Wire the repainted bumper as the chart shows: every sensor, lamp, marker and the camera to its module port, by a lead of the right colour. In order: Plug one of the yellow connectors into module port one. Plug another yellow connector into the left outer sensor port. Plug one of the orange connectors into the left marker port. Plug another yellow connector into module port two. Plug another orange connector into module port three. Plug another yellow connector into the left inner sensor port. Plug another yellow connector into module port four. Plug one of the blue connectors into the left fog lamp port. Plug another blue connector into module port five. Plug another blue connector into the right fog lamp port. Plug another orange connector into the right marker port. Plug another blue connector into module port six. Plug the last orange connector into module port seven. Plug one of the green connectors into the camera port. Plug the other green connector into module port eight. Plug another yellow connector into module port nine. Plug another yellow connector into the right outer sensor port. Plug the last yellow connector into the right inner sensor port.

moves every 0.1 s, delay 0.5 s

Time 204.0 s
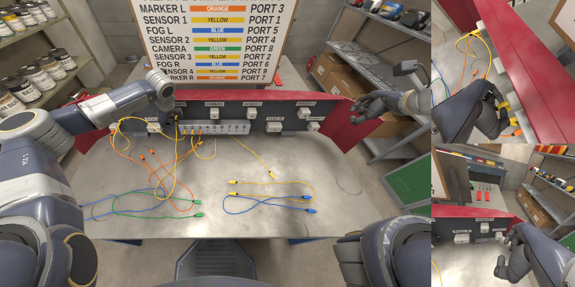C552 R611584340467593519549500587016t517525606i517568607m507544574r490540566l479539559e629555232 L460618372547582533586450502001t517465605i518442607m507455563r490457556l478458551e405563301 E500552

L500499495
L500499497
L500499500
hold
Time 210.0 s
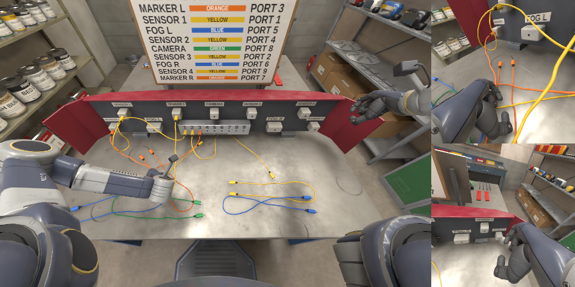C552 R611584340467593519549500587016t517525606i517568607m507544574r490540566l479539559e629554231 L444659322515593534591500460015t517474606i517432608m507456574r490460566l479461560e396575290 E500552

hold
Li500505500
Lt499497500i500505500
Li500505500
Lt499498500i500504500
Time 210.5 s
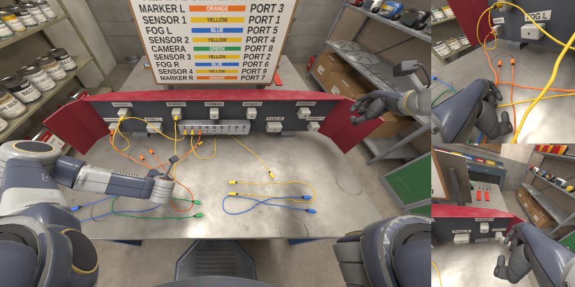C552 R611584340467592519549500587016t517525606i517568607m507544574r490540566l479539559e629554232 L444660322515593534591500460015t518474606i518432607m507456574r490460566l479461560e396575290 E500552

Lt499497501i500504501
Lt499497501i500504501
Lt499496501i500504501
Lt500496500i501505500
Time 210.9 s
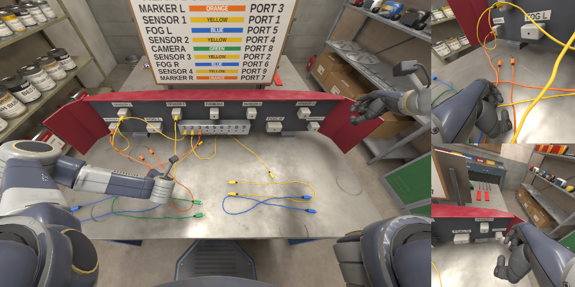C552 R611584340467592519549500587016t517525606i517568607m507544574r490540566l479539559e629554232 L444660322515593534591500460007t518470606i518439607m507456574r490460566l479461560e395575290 E500552

Lt500496500i501505500
Li500504500
Lt499497501i500504500
Lt499497500i500504499
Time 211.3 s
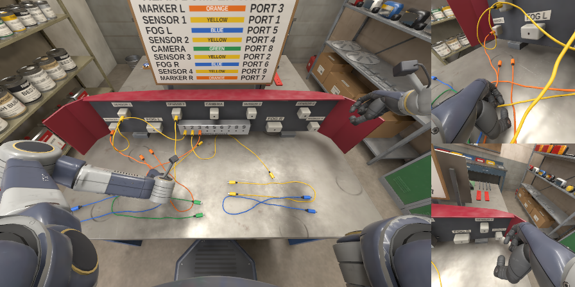C552 R611584340467592519549500587016t517525606i517568607m507544574r490540566l479539559e629554232 L444660322515593535591500460002t518467606i519444608m507456574r490460566l479461560e396575290 E500552

Lt499496500i501504499
Lt500497498i501504498
Lt500489494i502510493m500500497r500500498l500499498
Lt501482489i503516488r500500497l501500497
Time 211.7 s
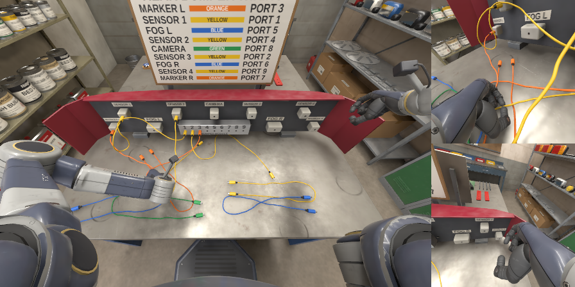C552 R611584340467592519549500587016t517525606i517568607m507544574r490540566l479539559e629554232 L444660322515593535591500460000t518464606i519448608m507456574r490460566l479461560e396575290 E500552

L499500497t502480487i504518486m500500497r500500497l501499497
L499496494i504517487m500500497r500500497l501499497
L500490490m500500497r500500497
L500484486500499500500t501484491i503514490m500500497r500500497l500500498
L501480483t500488494i502511493m500500497r500500497l500500498
L502479482500499500500t500491496i502509495m500500497l500500498
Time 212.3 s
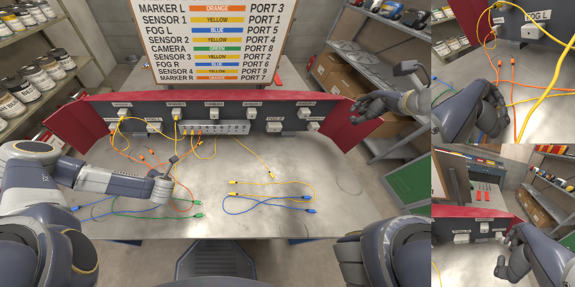C552 R611584340467592519549500587016t517525606i517568607m507544574r490540566l479539559e629554232 L444660322515593534591500460000t519462605i520450607m507456572r490460564l479461558e396575290 E500552

L507481480500497500500t500489494i502510493m500500497r500499497l500499498e505499506
L515482477500494500500t501487492i503512491m500500497l500499498e519503519
L521483474499491500500t501485491i503514490e533506528
L525484473500489500500t502483489i504515488m500499498r500499499l500499499e541512530
